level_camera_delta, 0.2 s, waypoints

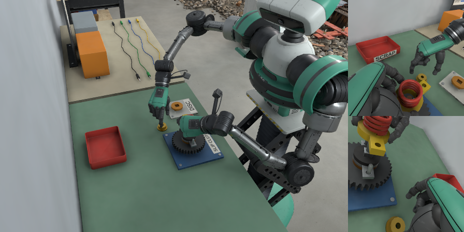R -35 801 929, 9 99 -5, -30 -3 -96, 47, tips 15 5 125, 15 89 125, 7 44 74, -10 40 66, -21 39 60. L 65 731 818, 4 74 67, 100 0 -6, 30, tips 14 -15 124, 15 -76 125, 7 -45 63, -10 -41 57, -22 -41 51. Base. Camera 869, 1 65 76, 100 -1 0

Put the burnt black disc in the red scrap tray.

R512477487494512489500t500500500i500500500m500500500r500500500l500500500 L505476477500500500485t504476495i503524494m500500500r499498499l500500500 B500500500
